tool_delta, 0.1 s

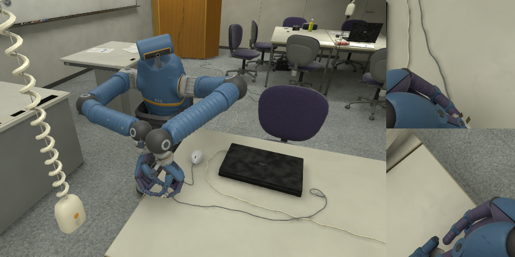R -118 695 722, 71 55 -44, -68 70 -22, 25, tips 15 12 144, 15 69 142, 7 36 80, -9 31 70. L -101 705 705, -39 92 -1, -91 -39 -11, 8, tips 18 -25 145, 16 -57 143, 7 -38 67, -9 -36 58. Camera 1525, 1 51 86, 100 -1 0

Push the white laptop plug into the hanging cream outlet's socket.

R501499510500500500497t499503500i500499500m500499501r500500501 L500501499500500500492t500473497i503529485m500501499r500501500
